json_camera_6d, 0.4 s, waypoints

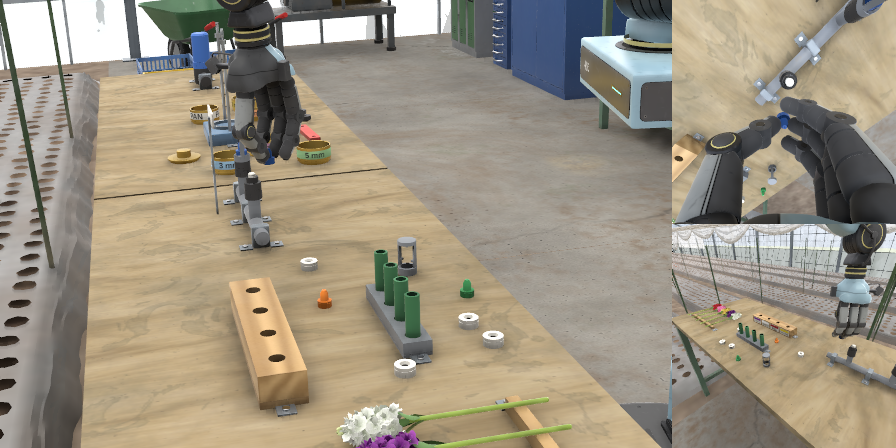R -116 -131 1719, 10 91 39, 57 -38 73, 7, tips 0 -16 176, 30 3 176, 0 15 179, -30 7 177. Camera 604, -5 -94 -33
{"arm": {"position": [-0.116, -0.131, 1.719], "rotation": [-0.817, -0.147, 0.557, 0.567, -0.378, 0.732], "gripper": 0.007, "thumb": [0.000, -0.016, 0.176], "index": [0.030, 0.003, 0.176], "middle": [0.000, 0.015, 0.179], "ring": [-0.030, 0.007, 0.177]}}

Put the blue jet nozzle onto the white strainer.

{"arm": {"position": [-0.141, -0.147, 1.761], "rotation": [-0.818, -0.154, 0.555, 0.567, -0.382, 0.730], "gripper": 0.000, "thumb": [0.000, -0.009, 0.173], "index": [0.030, 0.004, 0.176], "middle": [0.000, 0.006, 0.176], "ring": [-0.030, 0.008, 0.177]}}
